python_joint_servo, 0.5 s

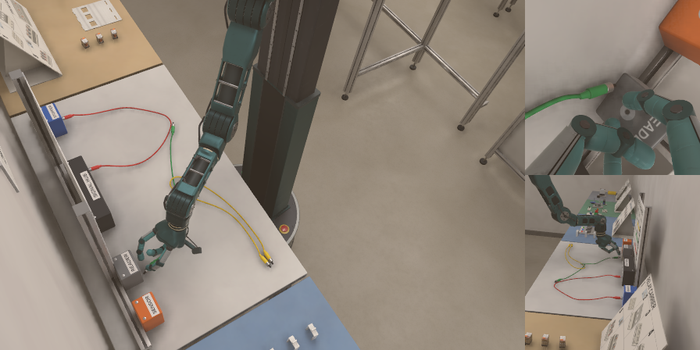R joints -28 25 63 -4 -80 29, 591 201 897, 75 -1 -66, 66 -1 75, 32, tips 0 30 107, 19 11 152, -19 11 152. Torso joints 811. Base. Camera 801 755 2256, -42 -35 -84, -75 65 10
arm.servo_j([-0.482, 0.434, 1.091, -0.070, -1.395, 0.498])
arm.gripper.move(0.032)
arm.move_thumb(0.000, 0.030, 0.107)
arm.move_index(0.019, 0.011, 0.152)
arm.move_middle(-0.019, 0.011, 0.152)
torso.move(0.811)
base.move(0.000, 0.000, 0.000)

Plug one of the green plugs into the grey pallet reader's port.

arm.servo_j([-0.426, 0.381, 1.094, -0.029, -1.320, 0.177])
arm.move_index(0.018, 0.011, 0.153)
arm.move_middle(-0.019, 0.010, 0.153)
